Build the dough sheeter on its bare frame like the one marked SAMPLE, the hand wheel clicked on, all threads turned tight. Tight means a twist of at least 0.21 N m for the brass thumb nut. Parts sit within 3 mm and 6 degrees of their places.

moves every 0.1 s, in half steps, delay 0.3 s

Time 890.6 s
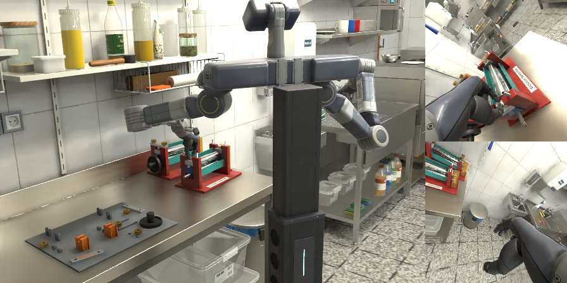C516 R640608737500600500466500594070t515504624i524589626m506589625r490541565l478539559e653623676 L470656749488598512440503420004t515467624i516440625m507454563r490457556l478458551e428591653

L501500498t500502500i500499500
Lt500502500i500497500
Lt500503500i500496500
Lt500505500i499494500m500500502r500501502l500501501
Lt500504500m500502506r500504503l501502505
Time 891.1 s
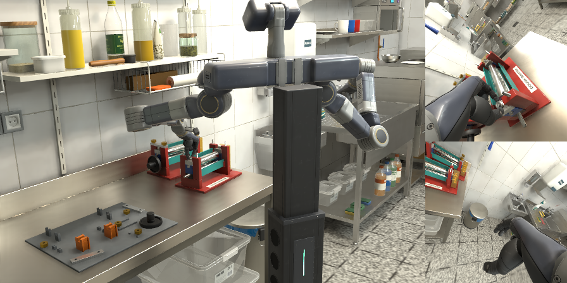C516 R640608737500600500466500594070t515504624i524589626m506589625r490541565l478539559e653623676 L470656749488598512440503420007t515469624i515439626m507454563r490457556l478458551e428591653

Li500497500m500501504r500501505l500501503
Lm499501507r500501503l501502505
Lr500499505l500501504
L499484497m499499504
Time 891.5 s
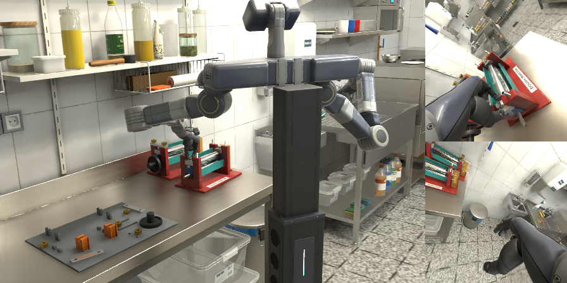C516 R640608737500600500466500594070t515504624i524589626m506589625r490541565l478539559e653623676 L470656749488598512440503420014t515473624i515433626m507455565r490458557l478459552e428591653

L499458497m500500502r500499503
L495446485498494499500m500500502r500500502l501500501e490464490
L485452466498482499500l501500501
L476470454498470499500m500500502
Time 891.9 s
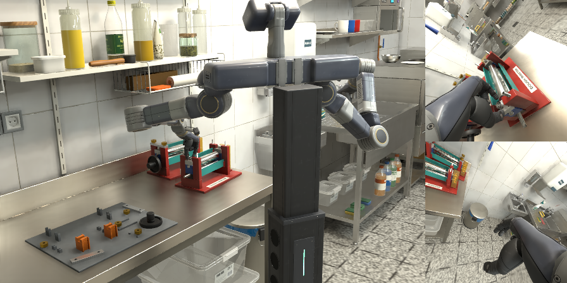C516 R640608737500600500466500594070t515504624i524589626m506589625r490541565l478539559e653623676 L470655749488598513440503420015t515474624i515432626m506456571r490459563l478461558e428590653

L474488450498466499500r500501501
L475500451498464499500
L478506455500464500500
L480508458501464498500e499510462
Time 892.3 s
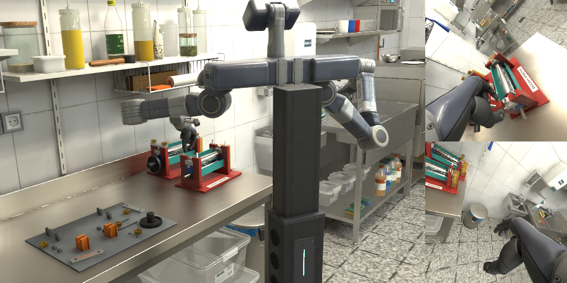C516 R640608737500600500466500594070t515504624i524589626m506589625r490541565l478539559e653623676 L467646743487599510450502413015t515474624i515432626m506456573r490459565l479461559e425583647

L482508459499462497500
L480512458498462499500
L480514458498464499500
L480516458498464499500
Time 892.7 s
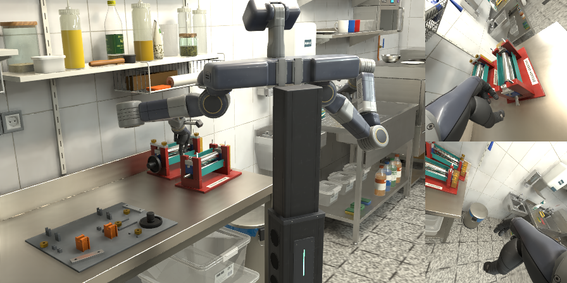C516 R640608737500600500466500594070t515504624i524589626m506589625r490541565l478539559e653623676 L462647734486599506475503403015t515474624i515432626m506456574r490460566l479461559e424584638

L478522457500464500500
L479530460501468498500
L483540465501474498500e513534473
L489534475500482500500
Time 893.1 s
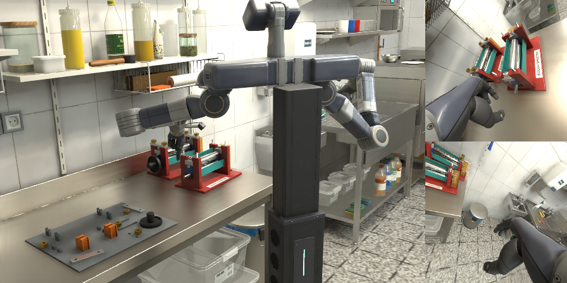C516 R640608737500600500466500594070t515504624i524589626m506589625r490541565l478539559e653623676 L457650725486599501503502400015t515474624i515432626m506456574r490460566l479461559e425590630

L495516488
hold
hold
hold
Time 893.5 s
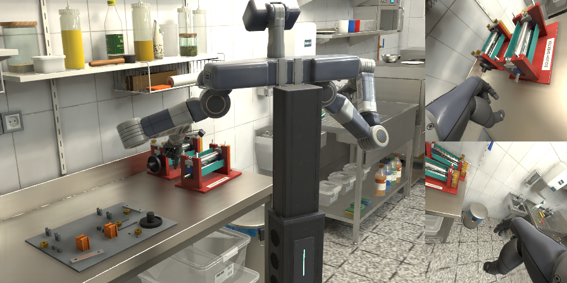C516 R640608737500600500466500594070t515504624i524589626m506589625r490541565l478539559e653623676 L453657718487599499523502403015t515474624i515432626m506456574r490460566l479461559e428598624

Lt500501501i500499500m500500501
Lt500509502i501489502m499499512
Lt500522502i503477502m498490532
Lt500532499i506469499m498461547
Lt500529497i506475497m498439538
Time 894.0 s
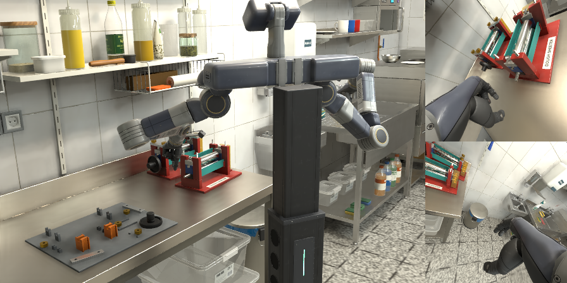C516 R640608737500600500466500594070t515504624i524589626m506589625r490541565l478539559e653623676 L453658718487599499523502403016t515475625i515431626m506456575r490460566l479461559e428598623

Li506485496m502454518
Lm503472502
Lm502490499
hold
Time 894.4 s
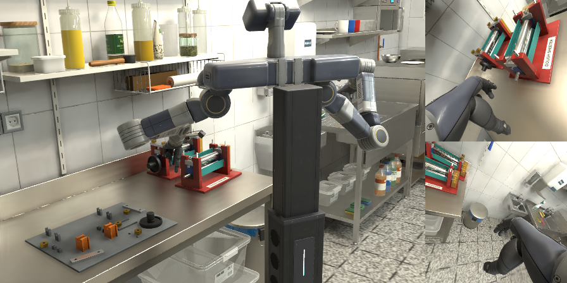C516 R640608737500600500466500594070t515504624i524589626m506589625r490541565l478539559e653623676 L453658718486599499523502403088t515507624i521398626m504411626r490460566l479461559e428598623

L499498495t500493501i500505501m500505500
L487486471500492500500t500485501i500517501m500512500
L472474444500482500500t500485501i500516501m500512500
L460476421501462498500t500488500i500514500m500512500
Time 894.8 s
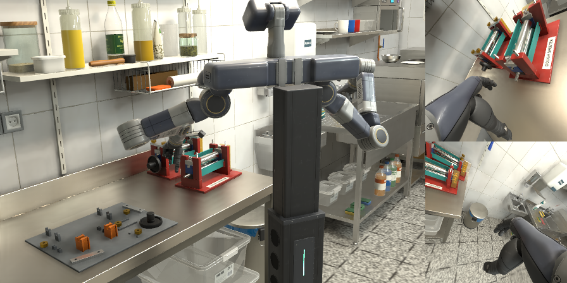C516 R640608737500600500466500594070t515504624i524589626m506589625r490541565l478539559e653623676 L453658717486599499523502403096t515511623i524395624m506394625r490460566l479461559e428598623

L454486408499446497500t500489500i500513500m500512500
L451496405499436497500t500487500i500513500m500512500e531516430
L452500407501432498500t500487500i500513500m500512500e534518441
L457504415501432498500t500489500i500505500m500512500
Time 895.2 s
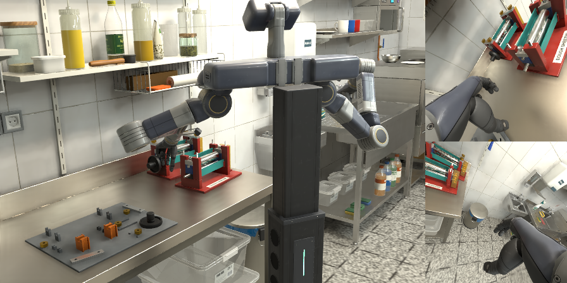C516 R640608737500600500466500594070t515504624i524589626m506589625r490541565l478539559e653623676 L447653705488599497543502410068t515495625i524413625m506410625r490460566l479461559e430597613

L458504420501432498500t500492500i500505500m500511500
L460506421501430498500t500498500i500503500m500505500e529524473
L462508422501430498500t500501500i499500500m501500500e510496483
L461508424501432498500t501493499i499504500m500503499r500500499e492468491
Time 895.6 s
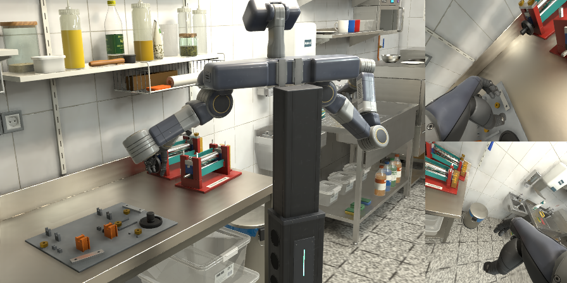C516 R640608737500600500466500594070t515504624i524589626m506589625r490541565l478539559e653623676 L437653686492599493581502441039t515480625i524426625m506425625r490460566l479461559e438602599

L460508426500432500500t500498500i500501500m500502500r500500501e481454496
L462508430500432500500t501493498i500503499m500504499r500500499e479452500
L464508431500432500500t500502500i500499500m500500501r500500501e482454499
L464508431502432501500e485452498
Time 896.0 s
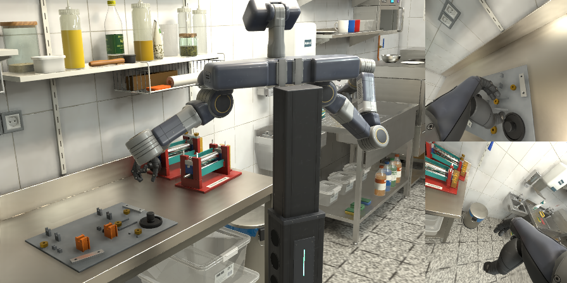C516 R640608737500600500466500594070t515504624i524589626m506589625r490541565l478539559e653623676 L428655669498600492599501489031t515476624i523430625m506429625r490460565l479461559e441601593

L465508429502432501500i500499501e487450499
L467510430502432501500e487450502
L466510432502432501500e488446500
L464510431502432501500e491450504
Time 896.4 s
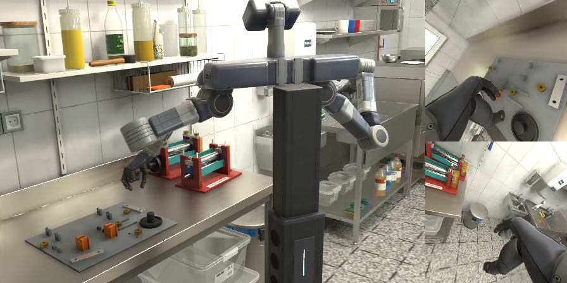C516 R639608737500600500466500594070t515504624i524589626m506589625r490541565l478539559e653623676 L420657654502600493592501539031t515476624i523430625m506430626r490460566l479461559e437591593

L465512429502432501500e495454501
L465512429501432503500e502476492
L463514428501432503500e510506487
L464516423501432503500e510510487
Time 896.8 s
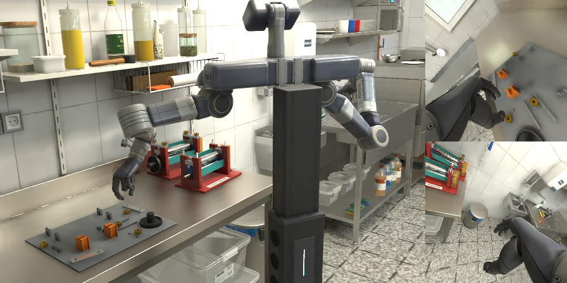C516 R640608737500600500466500594070t515504624i524589626m506589625r490541565l478539559e653623676 L412660640504600496560501580031t515476624i523430626m506430626r490460566l479461559e435580593

L463518421501434503500e504496493
L459520419500434504500e507508492
L458522418500434504500e509524492
L459530411501434503500e506534497
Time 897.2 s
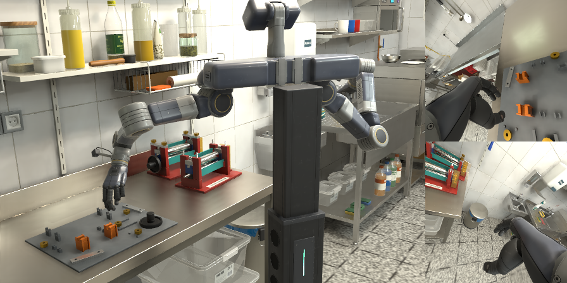C516 R639608737500600500466500594070t515504624i524589626m506589625r490541565l478539559e653623676 L404663624503600499513501599031t515477624i523430626m506430626r490460566l479461559e437578590

L456536409499436502500e499538509
L457540415499448502500e493538519
L461548424498464503500
L476550446498480503500
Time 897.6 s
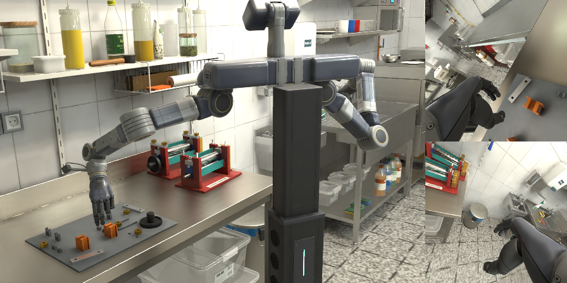C516 R639608737500600500466500594070t515504624i524589626m506589625r490541565l478539559e653623676 L394669605501600500463500593031t515477624i523430626m506430626r490460566l479461559e438582589

L490544473
L496526491
L500508496
hold
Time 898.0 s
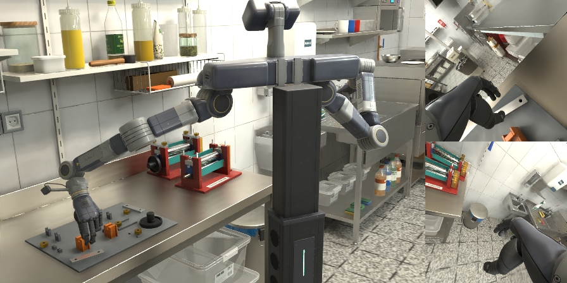C516 R639608737500600500466500594070t515504624i524589626m506589625r490541565l478539559e653623676 L387679592500600500442500582031t515477624i523430626m506430626r490460566l479461559e436591594

L503498499
hold
hold
L501512503
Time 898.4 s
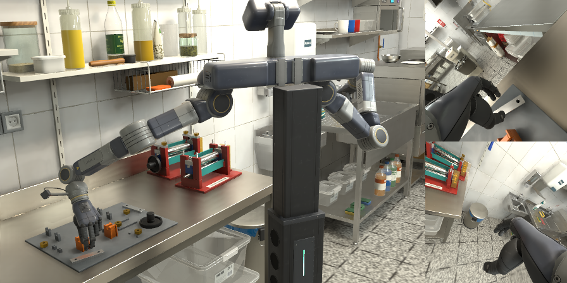C516 R639608737500600500466500594070t515504624i524589626m506589625r490541565l478539559e653623676 L387682591500600499443500582031t515477624i523430626m506430626r490460566l479461559e436594596

L500526504503500499500
L500538504
L500542500
L503538499
L501526498
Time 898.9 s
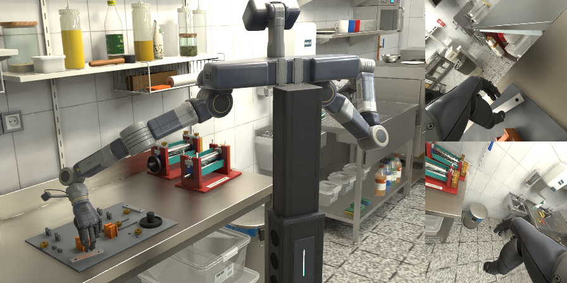C516 R639608737500600500466500594070t515504624i524589626m506589625r490541565l478539559e653623676 L387685592500600500443500582031t515477624i523430626m506430626r490460566l479461559e436595597

L501512498
hold
Lm500499500
hold
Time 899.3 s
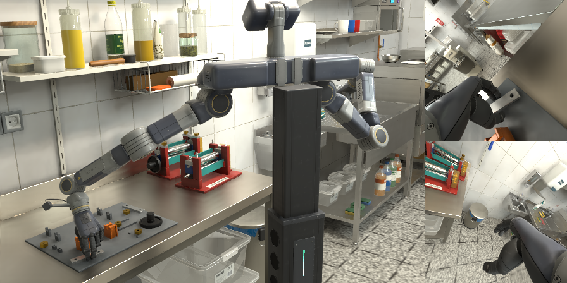C516 R639608737500600500466500594070t515504624i524589626m506589625r490541565l478539559e653623676 L387692592500600501443500582031t515477624i523430626m506430626r490460566l479461559e436601602

L501502498500500500500t500496500i500504500m500504500
Li500505500m500505500
Lt500496500i500505500m500505500
Lt500496500i500506500m500505500
Lt500496500i500506500m500505500
